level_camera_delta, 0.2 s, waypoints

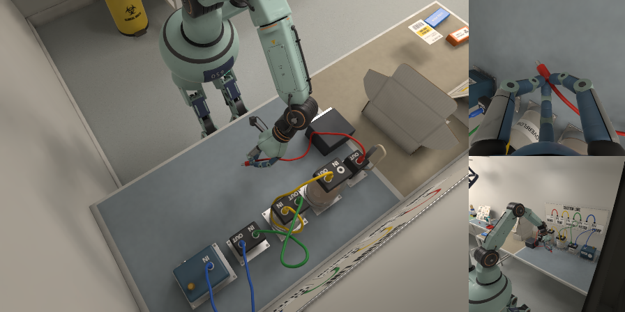R 55 907 389, -43 89 -18, 85 46 26, 5, tips 0 -12 145, 14 5 146, -4 1 147. Base. Camera 991, -1 91 41, 100 2 0

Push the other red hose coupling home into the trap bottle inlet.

R488456533502511489495t500502499i493499497m509496494 B500500500
